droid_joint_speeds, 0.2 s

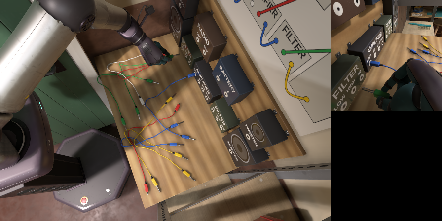R joints -21 67 22 81 94 -70 15, 620 187 142, 63 0 -77, -1 -100 0, 2, tips 17 33 124, 16 57 126, 7 45 63, -10 43 56, -22 42 51. Torso joints 840. Base. Camera 404 -233 892, 15 27 -95, 92 -38 4

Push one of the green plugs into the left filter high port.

[0.00, 0.18, -0.03, -0.20, -0.02, 0.03, -0.02, 1.00, -0.006, 0.000, 0.000, 0.000, 0.000, 0.000, 0.000, 0.000, 0.000, 0.000, 0.000, 0.000, 0.000, 0.000, 0.000, 0.000, 0.000, 0.000, 0.00]
